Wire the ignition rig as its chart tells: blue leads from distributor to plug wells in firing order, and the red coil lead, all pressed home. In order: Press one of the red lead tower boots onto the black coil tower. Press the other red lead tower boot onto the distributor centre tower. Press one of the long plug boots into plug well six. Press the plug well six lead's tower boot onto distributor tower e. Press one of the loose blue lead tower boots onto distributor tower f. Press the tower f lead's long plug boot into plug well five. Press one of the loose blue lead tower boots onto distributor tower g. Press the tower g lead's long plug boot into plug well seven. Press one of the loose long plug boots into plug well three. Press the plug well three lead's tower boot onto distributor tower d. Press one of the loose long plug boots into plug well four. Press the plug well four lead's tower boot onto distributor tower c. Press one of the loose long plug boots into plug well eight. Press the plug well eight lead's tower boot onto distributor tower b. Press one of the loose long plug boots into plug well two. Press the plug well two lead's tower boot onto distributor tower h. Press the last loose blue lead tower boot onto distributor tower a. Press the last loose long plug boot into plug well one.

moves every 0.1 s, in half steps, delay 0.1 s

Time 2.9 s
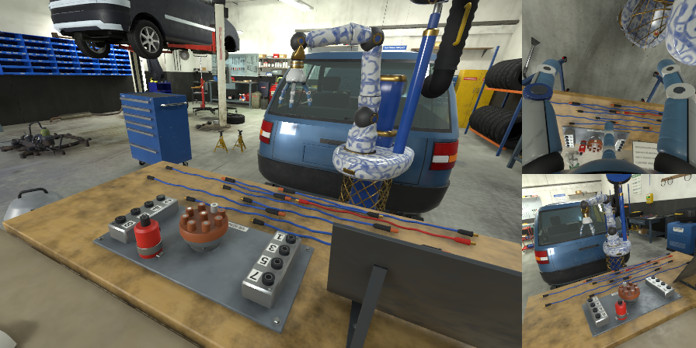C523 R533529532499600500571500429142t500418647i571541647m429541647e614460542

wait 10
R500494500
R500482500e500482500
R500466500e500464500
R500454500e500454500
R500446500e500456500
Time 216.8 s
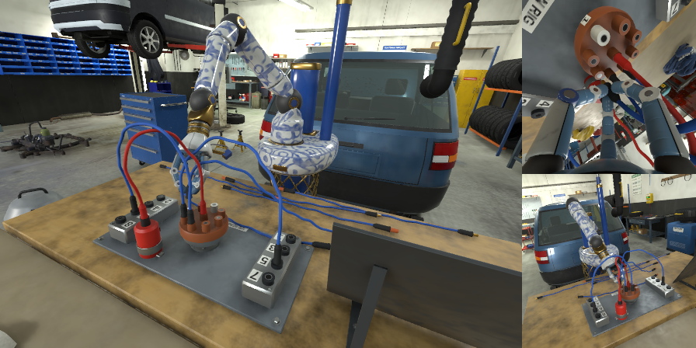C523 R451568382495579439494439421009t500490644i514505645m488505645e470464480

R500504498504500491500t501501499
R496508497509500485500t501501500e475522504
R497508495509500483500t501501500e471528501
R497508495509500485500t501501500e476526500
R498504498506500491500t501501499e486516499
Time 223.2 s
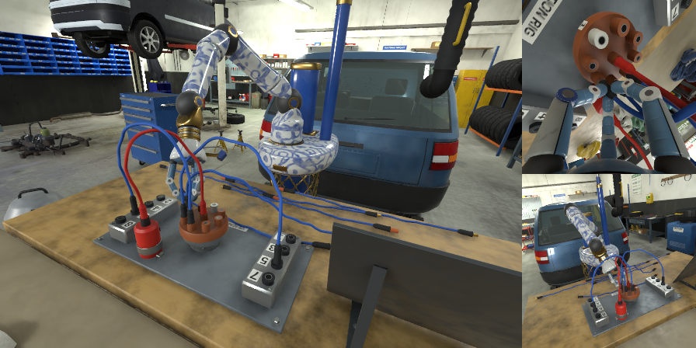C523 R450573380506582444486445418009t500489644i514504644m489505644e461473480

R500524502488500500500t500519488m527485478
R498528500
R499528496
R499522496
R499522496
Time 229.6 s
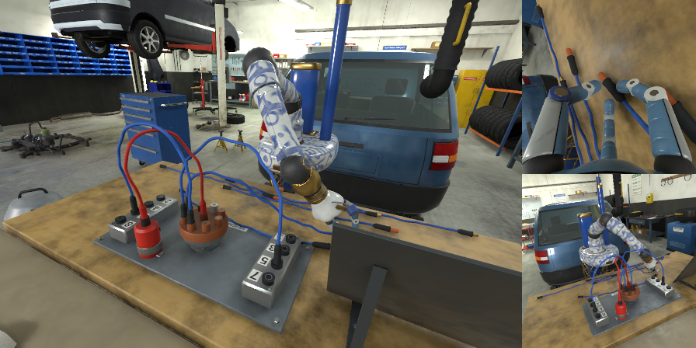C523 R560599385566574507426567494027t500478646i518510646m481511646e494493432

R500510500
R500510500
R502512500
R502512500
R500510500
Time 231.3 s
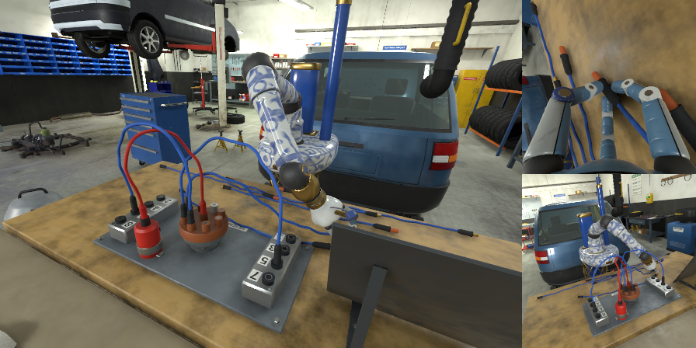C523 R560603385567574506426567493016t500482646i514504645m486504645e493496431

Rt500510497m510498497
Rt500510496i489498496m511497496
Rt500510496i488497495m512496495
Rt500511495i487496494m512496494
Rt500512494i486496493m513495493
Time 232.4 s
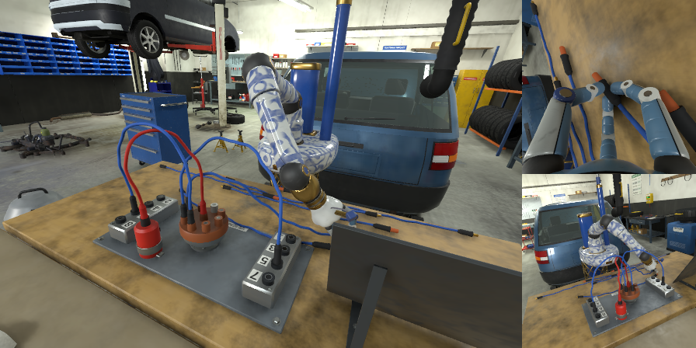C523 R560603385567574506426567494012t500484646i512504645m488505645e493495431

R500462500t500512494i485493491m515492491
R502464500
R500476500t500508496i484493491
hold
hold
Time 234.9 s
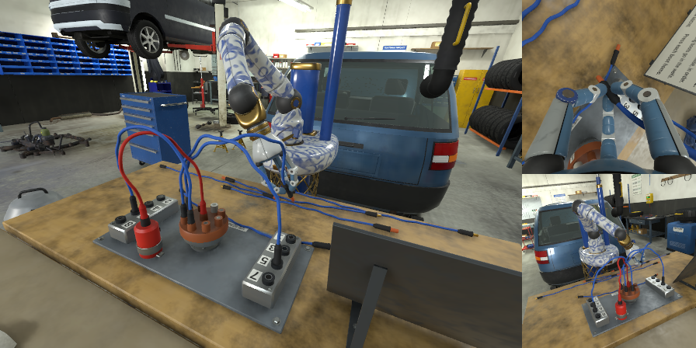C523 R511567383546586476489479403009t500488645i512505646m489505645e471471466

R454500417466458522500
R457500409465460524500
R460500405465460524500
R464500408467462525500i482493489
R469502411471464523500
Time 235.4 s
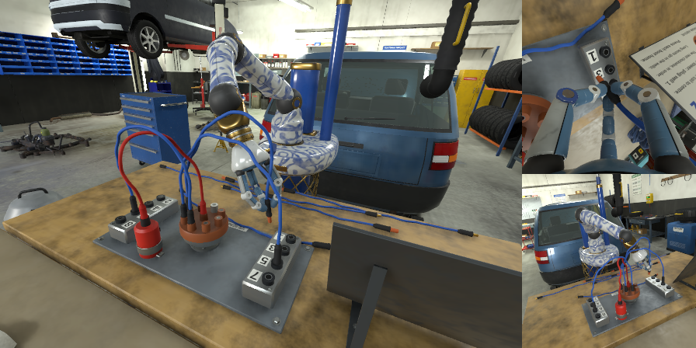C523 R499567359538586467532454417009t500488645i512505646m489505645e468483456

R480506419476470520500
R493512428481478517500e512548457
R507516438486486512500e517542460
R519520449491492506500t500506497i481494488
R525520462
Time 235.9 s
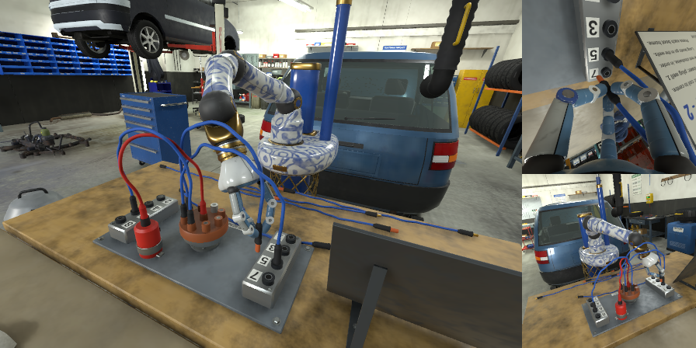C523 R497571341534585461553448433009t500488645i512505645m489505645e472496444

R523516472
R515512482
R510508490t500510495i484492491m516493491
R505504495
hold
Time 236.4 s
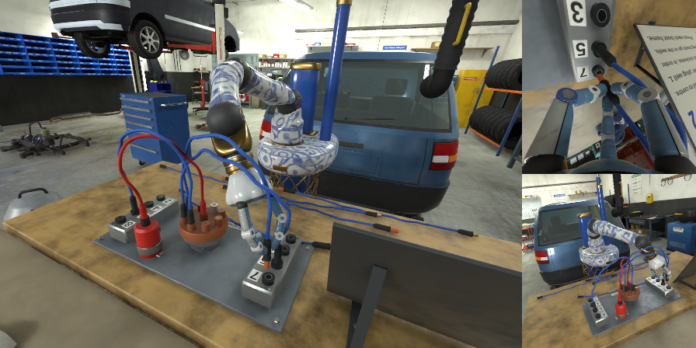C523 R501574336534585460554448434010t500488645i512505646m488505645e476499440

hold
hold
R503504496502500500500
R503510492
R506514491504500499500
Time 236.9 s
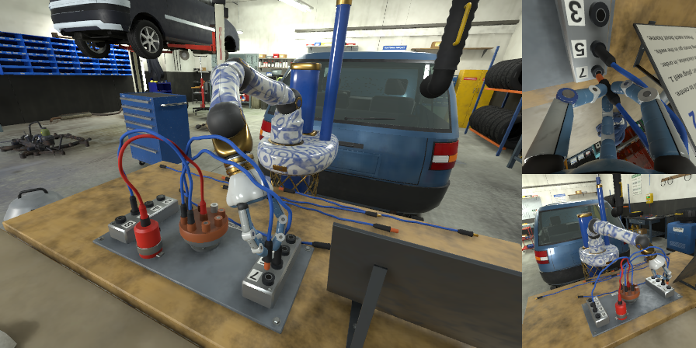C523 R501575336534585461553448433011t500488645i513505646m487504646e476500439

R503512492
hold
hold
R502502500
hold
hold
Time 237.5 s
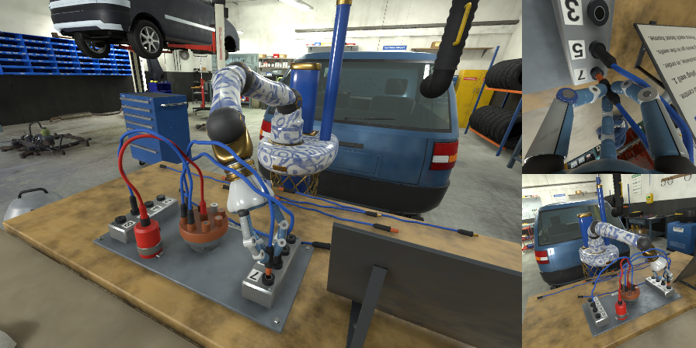C523 R502576335535586462553449433011t500488645i513505646m487504646e477502438

R502504498
R503508496
R501510492
R501510492
R501510496500500500500
R500510500
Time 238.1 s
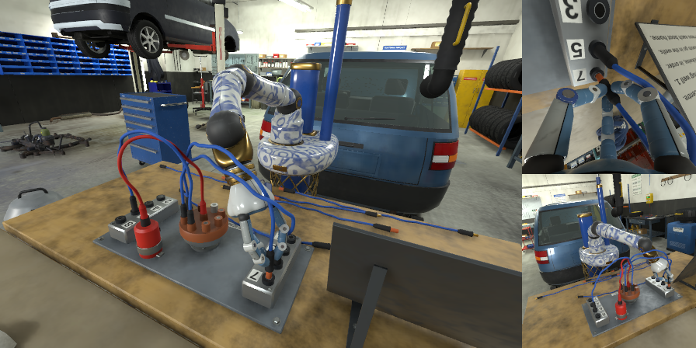C523 R502578334535586462553449433011t500488645i513505646m487505646e478504436

R500514500
R500514500
R500516500
R500518500
R500520500500500500500
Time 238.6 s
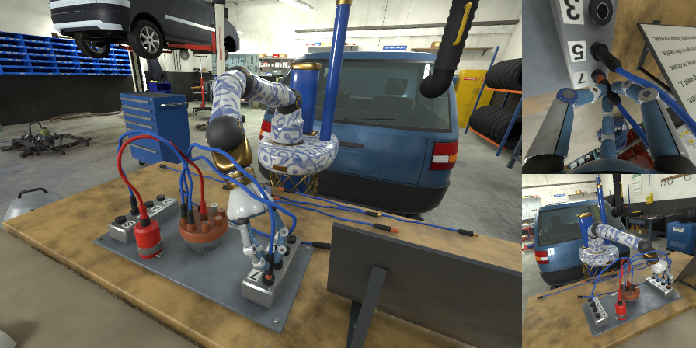C523 R502580334536585462553448433011t500489644i513506646m487505646e478505436

R500522498
R500498498
R502490498
hold
hold
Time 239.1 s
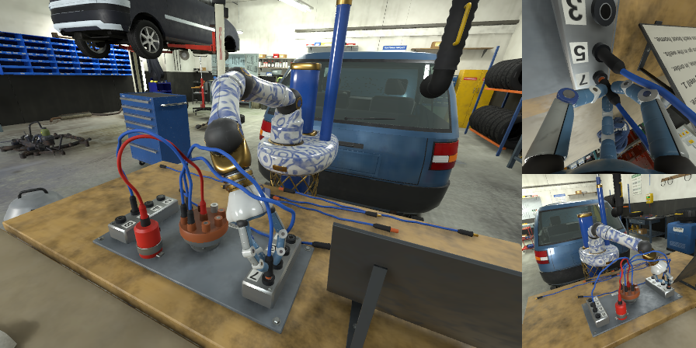C523 R502581334536585462553448433011t500488645i513505646m486505646e478506436

hold
hold
R500500500500500500500
hold
hold
hold
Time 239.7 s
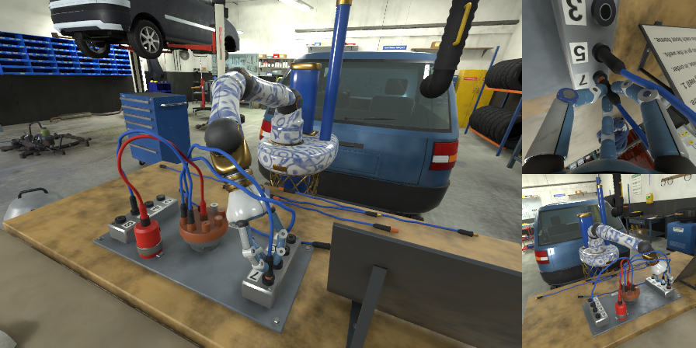C523 R502581334536585462553448433011t500489645i513505646m486505646e478506436

R500500500500500500500
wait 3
Rt500510495i482492489m519492490
Rt500507496i484494491m516494492
Rt500501499i493499496m508499497
Rt500495502i500503500m500503500
Rt500494502i502504500m498504501
Rt500494502i502504500m498504500
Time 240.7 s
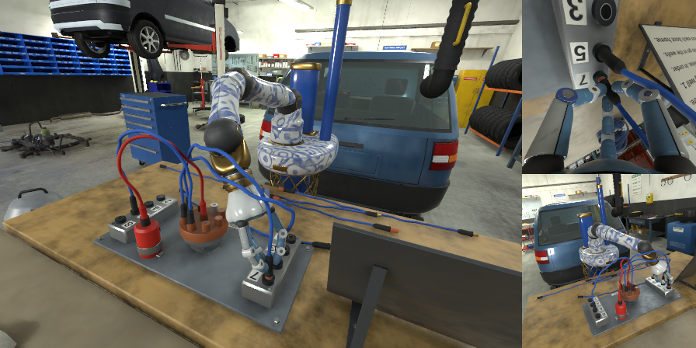C523 R501581334536585462553448433015t500486646i515506647m485506646e477506436

Ri501504500m499504500
R504494499t500499500i501504500
R505488497500502502500i501504500m500500501
R505486495i501504500m500499500
R505486495
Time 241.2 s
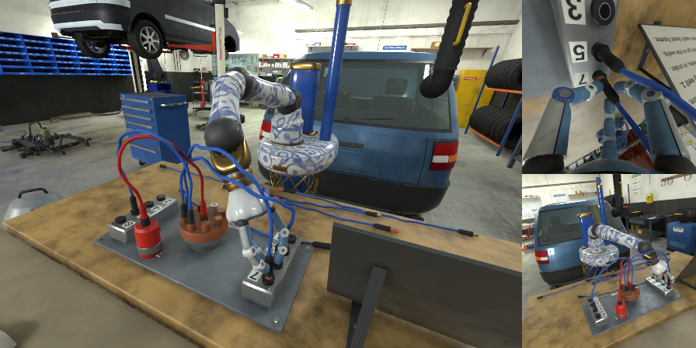C523 R502580334536585462553448433021t500482647i515509646m484510647e478505436

hold
Rt500501500
hold
Ri501501501
Ri502500501m501500500
Ri497497500m504498500
Ri496496500
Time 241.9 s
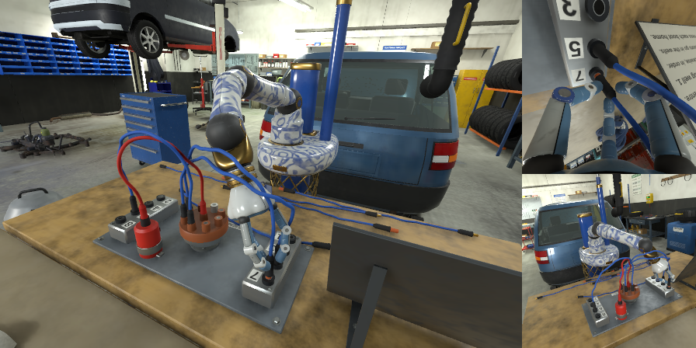C523 R502579333535585462553448433020t500481647i515510647m485509647e479505436

Ri496497500m504497500
R500498500i500500499m504497500
Rt500504499i496497498m503498499
Rt500515493i483489490m516491490
Rt500522488i474485482m524486482
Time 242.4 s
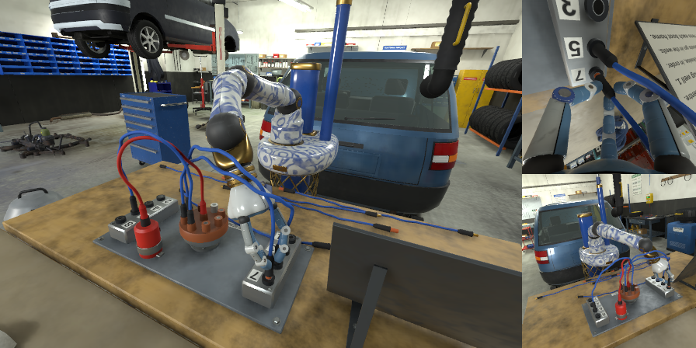C523 R502578333535585462553448433015t500481647i513508647m489506646e479504436

Rm523487483
Rt500523488i474484481m525487482
Rt500525486i471482477m527485478
Rt500527484i469481474m530483475
hold
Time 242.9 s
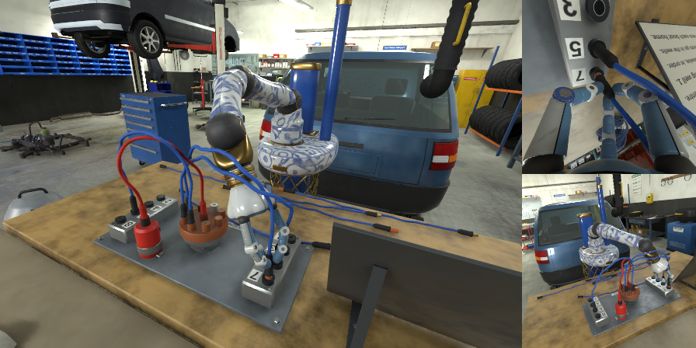C523 R502578333535586462553449433012t500483646i511508646m490505646e479504436

Ri469481474
Rm530484475
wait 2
R502504498
R502512498500500500500
R502518498
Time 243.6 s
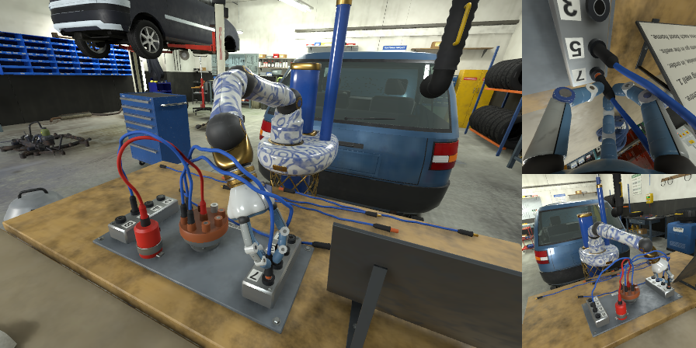C523 R502579333535586462553449432012t500483646i511508646m490505645e479505435

R502522498502500500500
R502528498
R502530498
R502526498
hold
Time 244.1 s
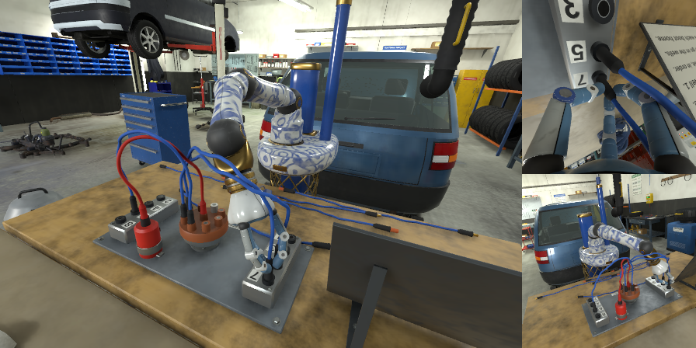C523 R502581333535586463553449432012t500485645i510510646m490507645e479506435

R502518498500500500500
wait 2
R502516498
R502512498t500518491i478483483m522486484
R502508498t500504498i494493495m505496496
R502504498t500495501i507500500m493503500
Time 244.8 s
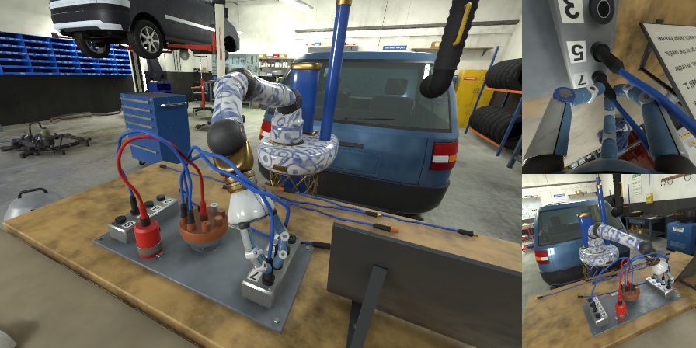C523 R502581333535586463553449432012t500484645i511510646m490507646e479506435

R502500498t500494501i509501500m491505501
R502496498t500494502i509501501m491505502
Rt500495501i507502501m495503501
R500496502t500498500i505502501m499500500
R497496504t500501500
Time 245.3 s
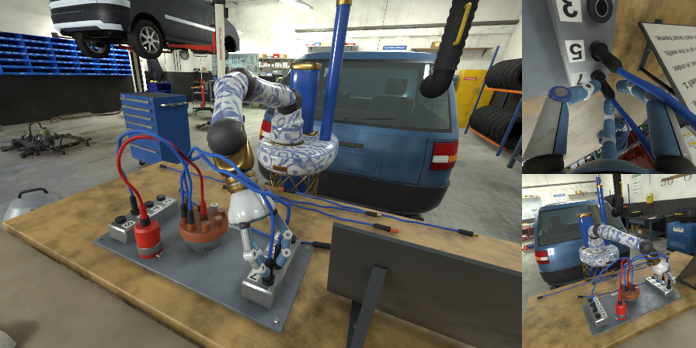C523 R502581333535586463553449432030t500476647i520510646m480512647e479506435

R493494507498500498500i502502501
R487490514495500495500
R479484525491502492500
R476478540492504486500
R476474555493508481500i500499500
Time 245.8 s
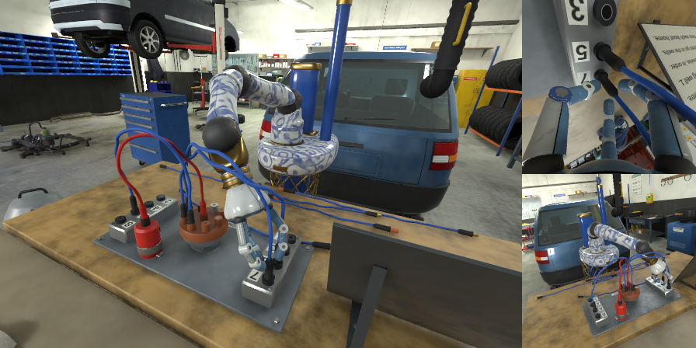C523 R499579337538583459550444434030t500478647i521512647m481511646e471502442

R485476571495514471500i500499500
R499480585499520463500
R517486597506528454500i500499500
R534494606514532448500i499499500
R545500612520534443500
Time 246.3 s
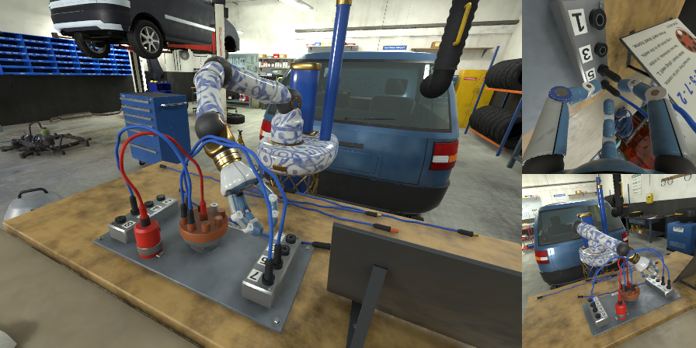C523 R500573357552568449516433428029t500478647i520511647m481511646e454497466

R548502614527534442500
R550502615530532444500
R552502615534530445500
R555502614538528448500
R556502606543528453500
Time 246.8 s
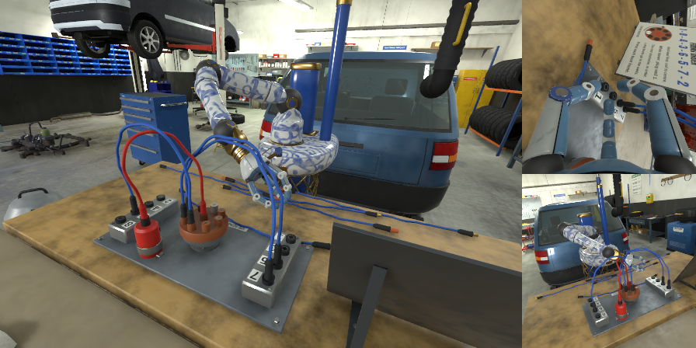C523 R514573387565552445463458417028t500478647i519511647m481511646e445501489

R568500587548526458500
R579500567552526461500
R592500541555526465500
R602498518557528468500
R614498498558528472500
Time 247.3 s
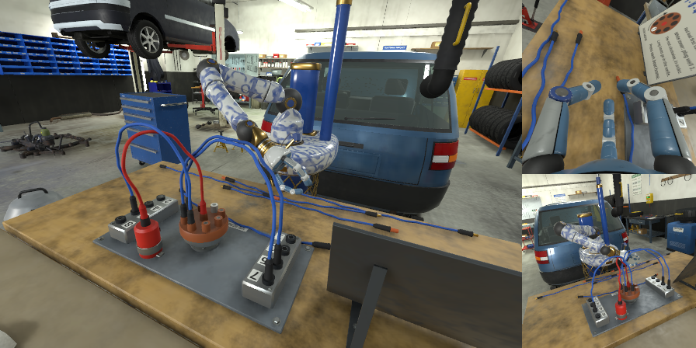C523 R535573405570551450436515425028t500478647i519511647m481511646e446497486

R621498485561530474500
R626498480561532478500
R624498480561534478500
R617502480559536478500
R609510481558536480500
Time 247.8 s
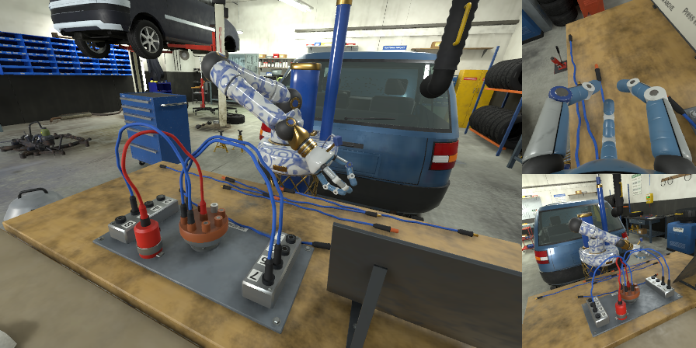C523 R566574401569560460428562469028t500478647i519511647m481511646e462495455

R593528482554536481500
R572544486546534482500
R545558490536528482500
R524566492527522485500
R509564496516514491500
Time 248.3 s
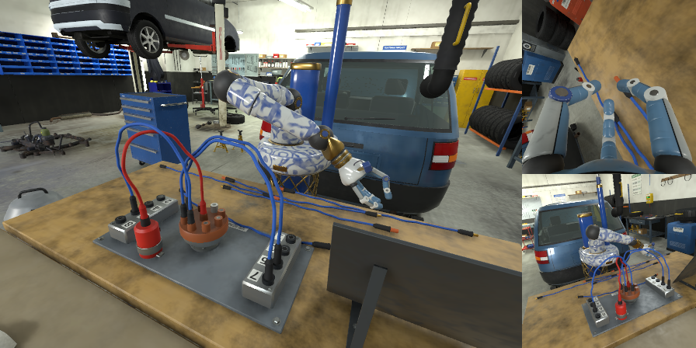C523 R586585398570564467439577519028t500478647i519511647m481511646e470516440

R502552498507508495500
R500534500
R498522500
R498510500500500500500
hold
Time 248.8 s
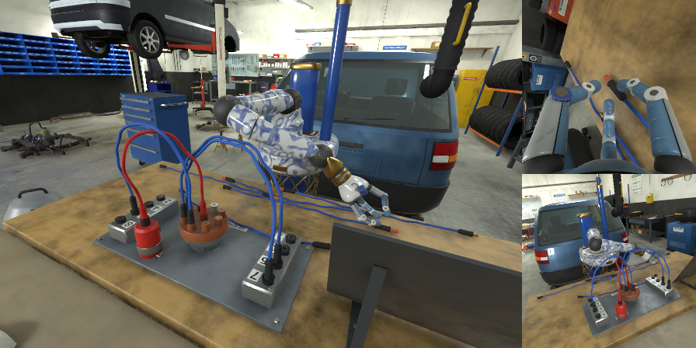C523 R586595398570563467443578526028t500478647i519511647m481511646e469527440

hold
hold
R502502500
R504504501
R506506501502500502500
R508506501
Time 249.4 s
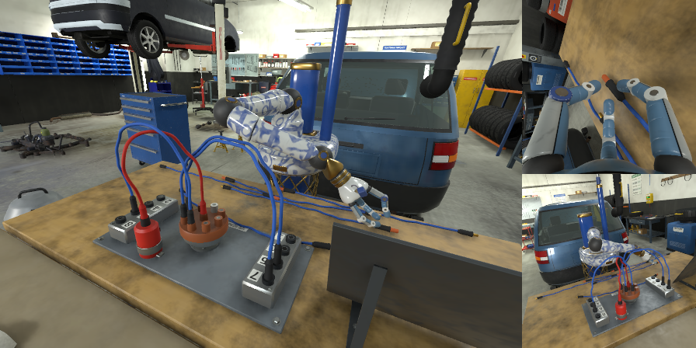C523 R587596398570563467443577526028t500478647i519511647m481511646e470527439

R508506501502498502500
R508506501
R506508501502500502500
R506510503
R504510503
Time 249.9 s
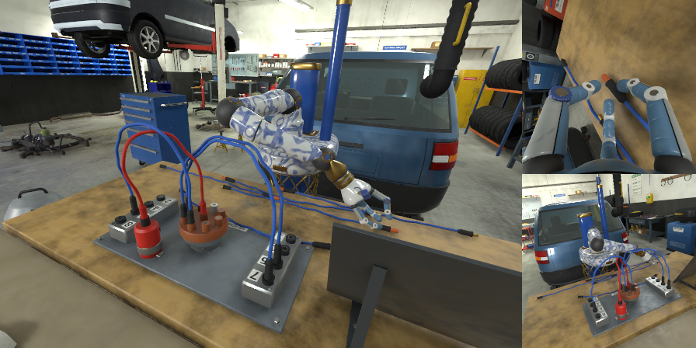C523 R589598398569565468441576527028t500478647i519511647m481511646e472528437

R502510500
R500510500
R500510500
R500510500
R500510500
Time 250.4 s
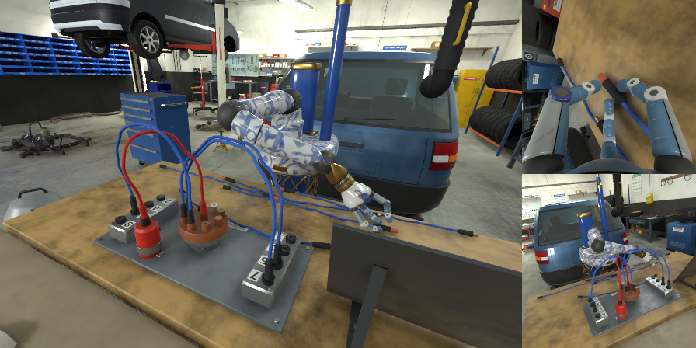C523 R589601399569565469441576527028t500478647i519511647m481511646e473530437

R500510498
R500500500
Ri500503500m500502501
hold
Ri500503500
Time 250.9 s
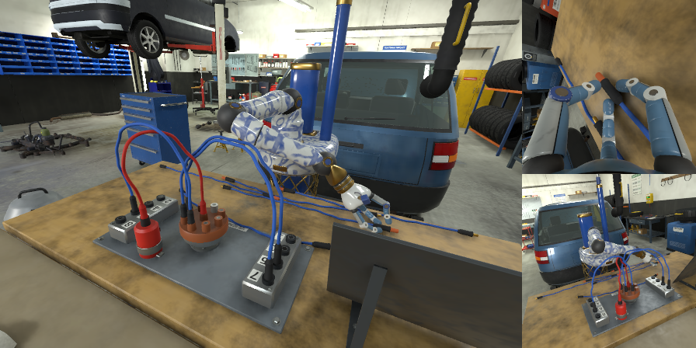C523 R589602399569565469441576527027t500478647i519510646m481510646e473531437

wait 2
R496500499t500502500i499501501m501500501
R492500501t500508499i494498500m506497500
R494508501t500509500i493496501m508496500
R498514502t500504498i495497498m506497497
Rt500507496i490495494m511495494
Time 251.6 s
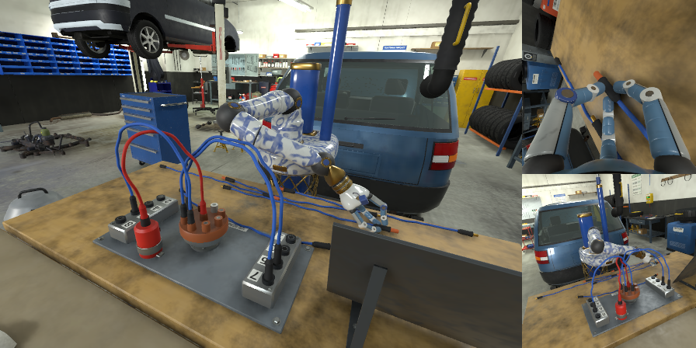C523 R588603399569565468441576527014t500486646i515505646m485505647e472531438

Rt500511493i484495490m517494490
hold
R500504500t500510495i486496493
hold
Rm514495493
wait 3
R500488500
